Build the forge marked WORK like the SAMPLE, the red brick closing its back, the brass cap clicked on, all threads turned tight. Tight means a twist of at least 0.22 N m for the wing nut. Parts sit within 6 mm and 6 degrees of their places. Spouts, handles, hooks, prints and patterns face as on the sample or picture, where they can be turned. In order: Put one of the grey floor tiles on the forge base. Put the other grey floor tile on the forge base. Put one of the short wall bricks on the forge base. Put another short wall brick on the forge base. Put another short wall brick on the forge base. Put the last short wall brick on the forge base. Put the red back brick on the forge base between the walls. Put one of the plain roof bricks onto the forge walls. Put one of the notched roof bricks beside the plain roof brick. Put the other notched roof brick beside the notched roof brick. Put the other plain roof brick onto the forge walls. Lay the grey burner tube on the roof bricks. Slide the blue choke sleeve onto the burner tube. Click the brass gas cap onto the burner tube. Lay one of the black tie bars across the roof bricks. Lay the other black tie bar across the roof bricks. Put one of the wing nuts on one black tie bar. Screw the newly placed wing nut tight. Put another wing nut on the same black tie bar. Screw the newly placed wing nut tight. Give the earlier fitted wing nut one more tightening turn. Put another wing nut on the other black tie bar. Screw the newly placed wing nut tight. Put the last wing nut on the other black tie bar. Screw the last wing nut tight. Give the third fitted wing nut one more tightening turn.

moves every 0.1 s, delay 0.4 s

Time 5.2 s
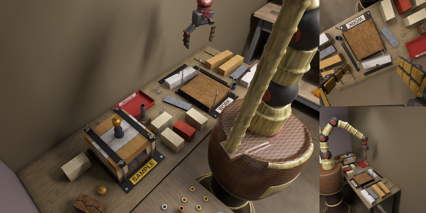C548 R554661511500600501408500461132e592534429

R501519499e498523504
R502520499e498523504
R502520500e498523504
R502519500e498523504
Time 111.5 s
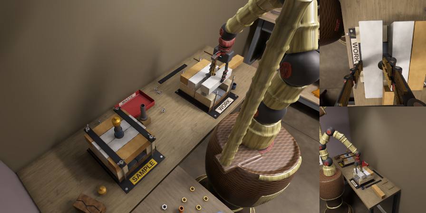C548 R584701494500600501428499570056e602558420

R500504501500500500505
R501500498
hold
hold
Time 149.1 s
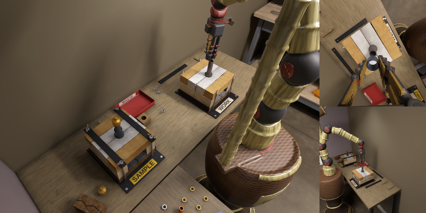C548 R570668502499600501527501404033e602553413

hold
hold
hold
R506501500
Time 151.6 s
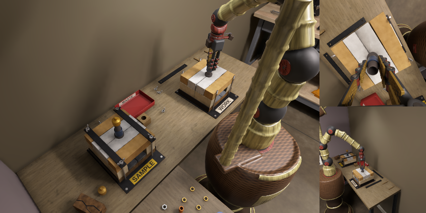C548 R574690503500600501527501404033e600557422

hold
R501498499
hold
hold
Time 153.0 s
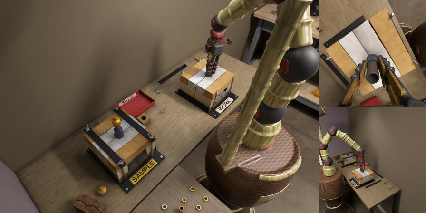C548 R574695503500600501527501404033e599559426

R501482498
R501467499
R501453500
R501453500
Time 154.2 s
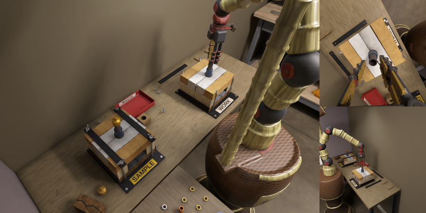C548 R574677504500600501527501404042e602556416

R459496450500504500500
R456505447500505500500
R456507447499505501500
R457507447499505501500
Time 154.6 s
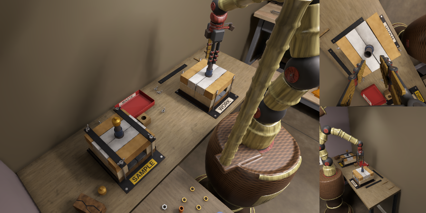C548 R568671496500600501524501403045e603555410

R457507447499505501500
R456507446499505501500
R456507446499505501500
R456507446499505501500
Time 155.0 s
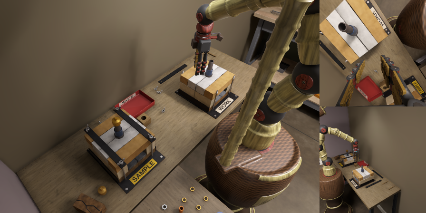C548 R549673475500600502518502402048e604554401

R457507446498505502500
R457507446498505502500
R456506446498505501500
R455506446499505501500
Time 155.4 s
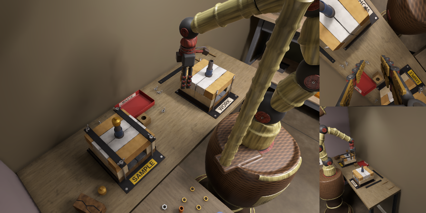C548 R530677453501600503511503401048e603555398

R456507446499505501500
R456507446499505502500
R456506446498505502500
R456506446498505502500
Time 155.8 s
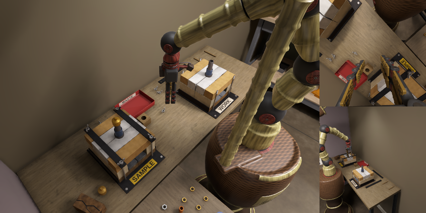C548 R512680431501600502503502400048e596555399

R456507447499505501500
R455507446499505501500
R455507446499505501500
R456507446499505501500
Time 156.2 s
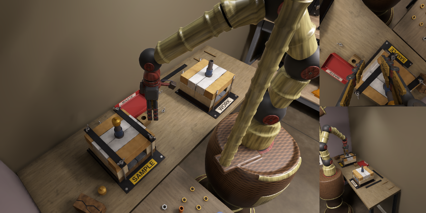C548 R493683409500600502496502400048e583558398

R456507447499505501500
R455507446499505502500
R456507446499505502500
R456508446499505501500
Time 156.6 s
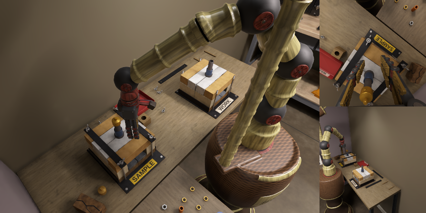C548 R474686387501600502489502401048e566563392

R457511448499505501500
R461524454499505501500
R469539463499504502500
R482550478
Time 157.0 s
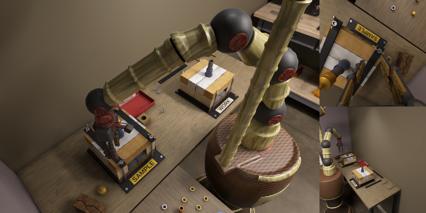C548 R455689365500600501482501402048e550571383

R493551491
R500547499499500501500
R502496500500500501500
hold
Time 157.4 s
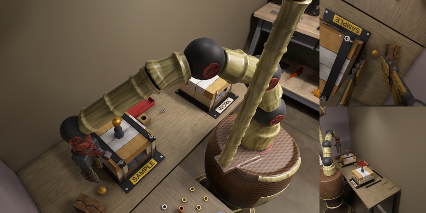C548 R440701348500600501475501403048e534585374

hold
hold
hold
hold
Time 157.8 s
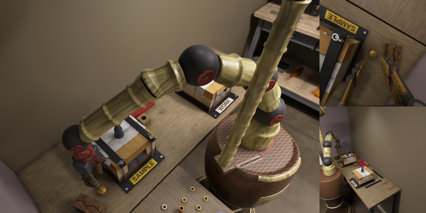C548 R440708347500600501475501403048e530589372

R502499501 B500500501
R501498504500501500500 B500500503
R499498507 B500500506
R498498510500502500500 B500500508
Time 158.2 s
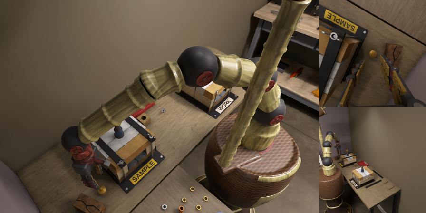C548 R439708347500600501475501403048e530590372

R498498513500502500500 B500500510
R498498516500503500500 B500500513
R498498519500503500500 B500500516
R497498522500504500500 B500500518
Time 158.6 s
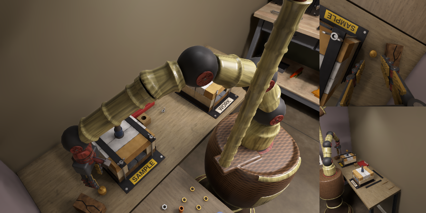C548 R439708347500600501475501403048e530590372

R496498524500504500500 B500500519
R496499526500504500500 B500500520
R496499527501504500500 B500500522
R495498529501505501500 B500500523
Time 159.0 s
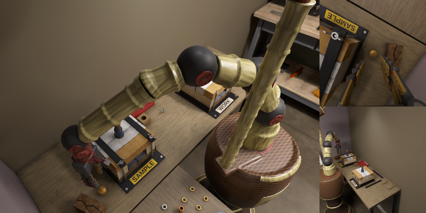C548 R439708347500600501475501403048e530590372

R495497529500505501500 B500500524
R495498531500505500500 B500500524
R495498531500505500500 B500500525
R495499531501506500500 B500500525
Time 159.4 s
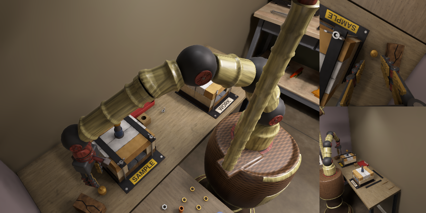C548 R439708348500600501475501403048e529590372

R495498530501506500500 B500500525
R496498529500505500500 B500500524
R495497528500504501500 B500500523
R496498527500504501500 B500500521
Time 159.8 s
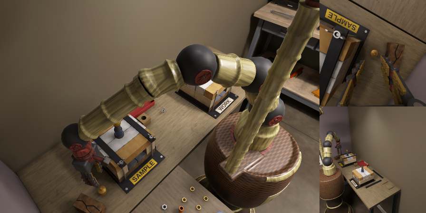C548 R438708349500600500474500403048e529589373

R496498525501504500500 B500500520
R497498523501504500500 B500500518
R497498520500504500500 B500500517
R498498518500503500500 B500500515
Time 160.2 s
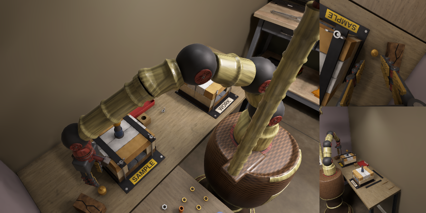C548 R438708349500600501474501403048e529589373

R499498516500502500500 B500500513
R499498512500502500500 B500500510
R499498509 B500500507
R500498506 B500500505
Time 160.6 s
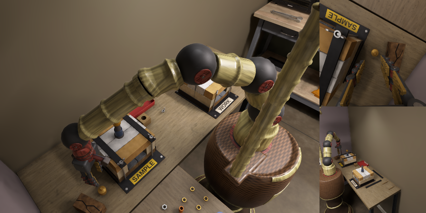C548 R438708350500600501473501404048e529589373

hold
R502498501500501501500
hold
hold
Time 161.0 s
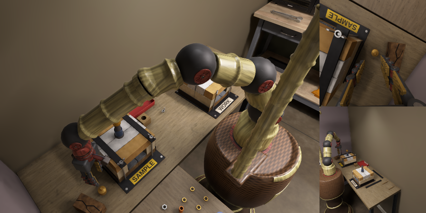C548 R438708350500600501474501403048e529589373

hold
R502506498
R502515496500499501500
R503521495
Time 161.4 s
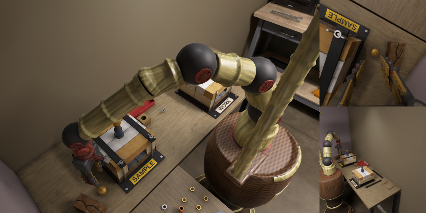C548 R438708350500600501473500404048e529588373

R503520494499499501500
R503517495499499500500
R503513497
R502506498500499501500
hold
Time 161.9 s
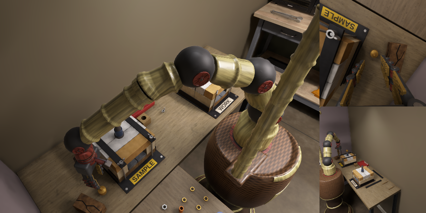C548 R438714348499600501474500403048e527591372

hold
hold
R502507501
R501517501
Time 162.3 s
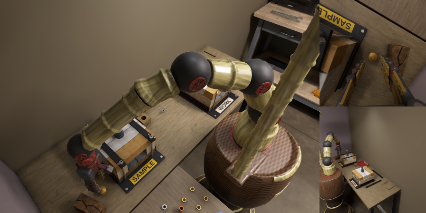C548 R439720347499600500475500403048e526594371

R502525501
R501525500
R502524500
R502520500
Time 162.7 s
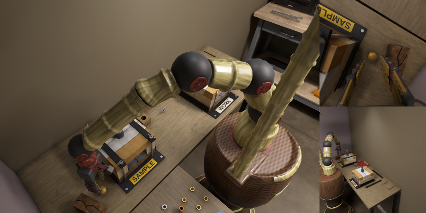C548 R439721347498600500476499403048e526594370

R502515500
R502510500
R501504500
hold
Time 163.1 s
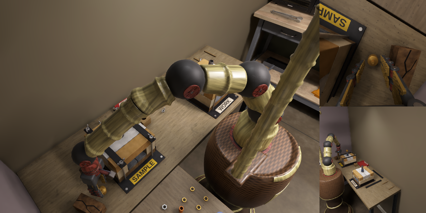C548 R439732347499600500476500403048e522600370

hold
R502498500500500500475
hold
hold
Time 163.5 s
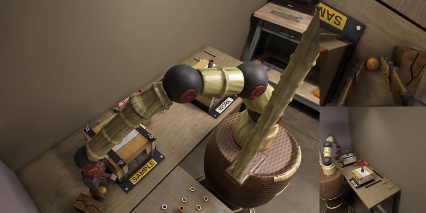C548 R439737347499600500476500403048e521603369

hold
hold
hold
hold
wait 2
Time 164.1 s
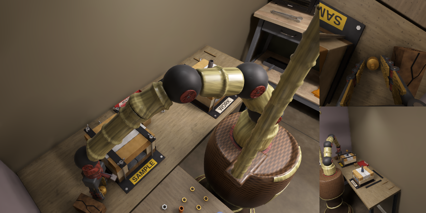C548 R439738347499600500476500403046e520603369

hold
hold
hold
hold
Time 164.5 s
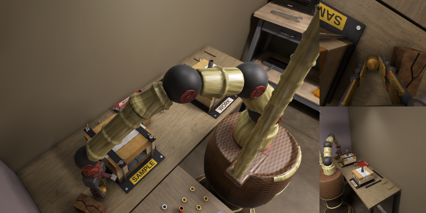C548 R439738347499600500476500403034e520603369

hold
hold
R502497500
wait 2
R501484500
R501469500
R500452500
R502444501
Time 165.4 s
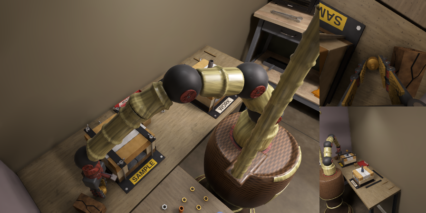C548 R439737347499600500476500403034e521603369

R503435503
R508433508
R516436519
R527445531
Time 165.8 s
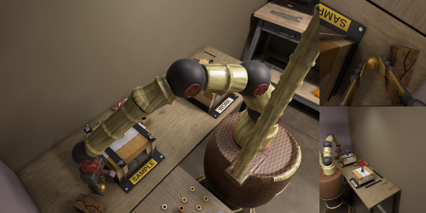C548 R439727347498600500476499403034e524597370

R536457542500500499500
R542469548
R545480551
R545485552
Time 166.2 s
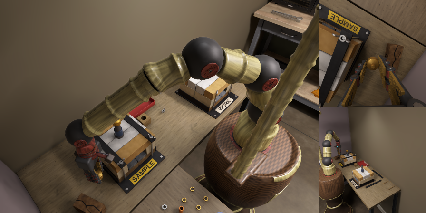C548 R442702351498600500476499403034e534583374

R545488553
R546489554
R546489554
R546488554
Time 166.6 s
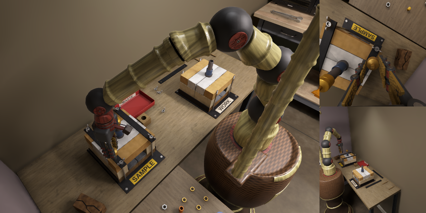C548 R458688369498600499476499403034e551569384

R546489554
R546489553
R545489553
R545489554
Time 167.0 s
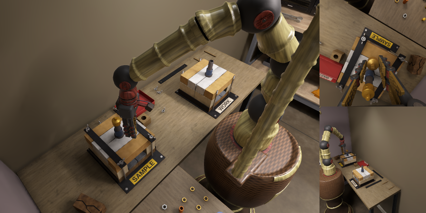C548 R476684391498600499476499403034e568561393

R546489554
R546489554
R545488554
R545489554
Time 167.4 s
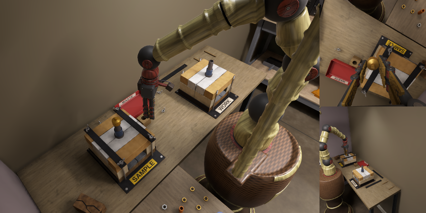C548 R494680413498600499476499403034e584556397

R546489554
R546489554
R546489554
R545489554
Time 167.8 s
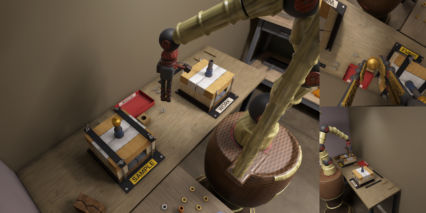C548 R513676435498600499476499403034e597554398

R545489554
R545489554
R545490554501500499500
R545491552
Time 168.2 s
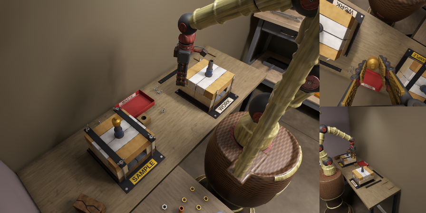C548 R531672457498600499476499403034e602553397

R542493548
R538495544
R532498538
R527501532
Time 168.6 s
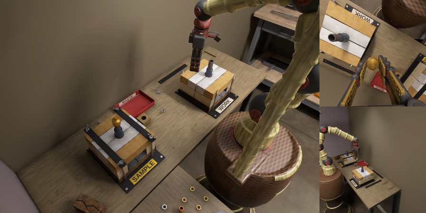C548 R549668479498600500476499403034e602553401

R520506523
R514510515
R508508507
hold
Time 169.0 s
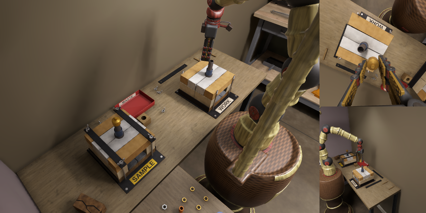C548 R565666497498600500476499403034e600554409

hold
hold
hold
hold
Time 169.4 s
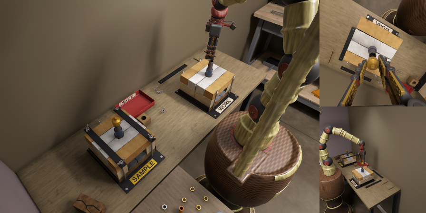C548 R571670505499600500476500403034e600555414

R499499499
hold
hold
hold
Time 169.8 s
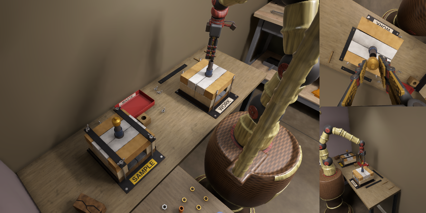C548 R571670505499600501476500403034e600555414

R505501498
R509504496
R511504496
R509503496
R505504497
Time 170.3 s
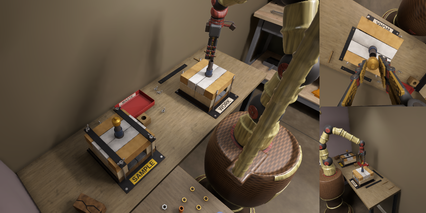C548 R571670505499600500476500403034e600555414

R502505498
R500506499
R500506499
R501503499
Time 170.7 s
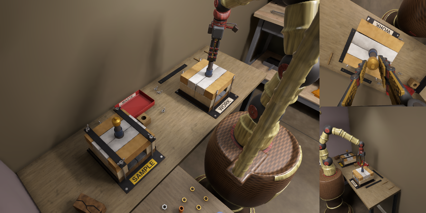C548 R574672504499600500476500403034e601555414

hold
hold
hold
hold
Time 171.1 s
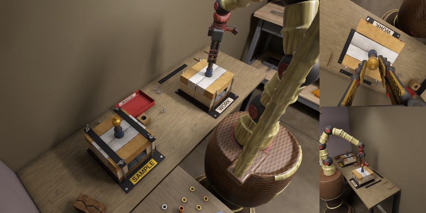C548 R574675503499600500476500403034e600556415

hold
R500502499
R500505499
R501506498
R501505499
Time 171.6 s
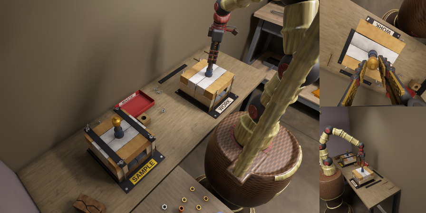C548 R575676503499600500476500403034e600556415

R501505498
R501507498
R501508499
R501509499
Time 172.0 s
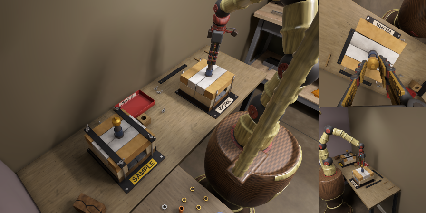C548 R574678503499600501476500403034e600556416

hold
R501509499500500500500
hold
hold
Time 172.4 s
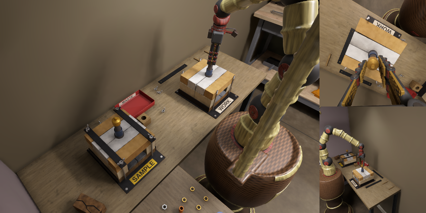C548 R575678503499600501476501403034e600556416

R501502499
R501496499
R501495499
R501495498
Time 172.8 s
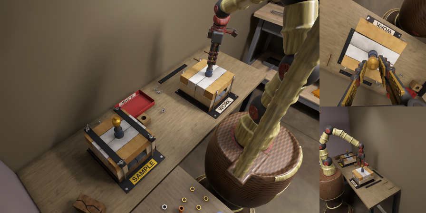C548 R575678503499600501476501403034e600556417

hold
hold
hold
hold
